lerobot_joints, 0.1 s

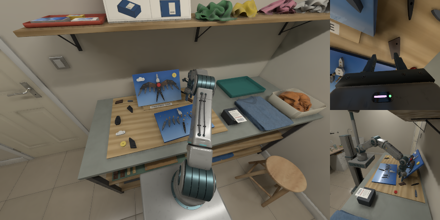R joints 26 59 5 58 -5 63 -49, 676 -264 890, -1 1 -100, 47 -88 -2, 50. Torso joints 531. Base. Head -14 47. Camera 1 130 1543, 66 -17 -73, -25 -97 0
{"j1.pos": 25.8, "j2.pos": 59.5, "j3.pos": 5.3, "j4.pos": 58.3, "j5.pos": -4.8, "j6.pos": 63.2, "j7.pos": -48.8, "grip.pos": 46, "t1.pos": 531.4, "forward.pos": 0.0, "left.pos": 0.0, "turn_left.pos": 0.0, "pan.pos": -14.5, "tilt.pos": 47.1}

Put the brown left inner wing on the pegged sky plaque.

{"j1.pos": 26.8, "j2.pos": 66.5, "j3.pos": 6.2, "j4.pos": 46.7, "j5.pos": -5.8, "j6.pos": 67.4, "j7.pos": -54.5, "grip.pos": 46, "t1.pos": 531.5, "forward.pos": 0.0, "left.pos": 0.0, "turn_left.pos": 0.0, "pan.pos": -14.4, "tilt.pos": 47.1}
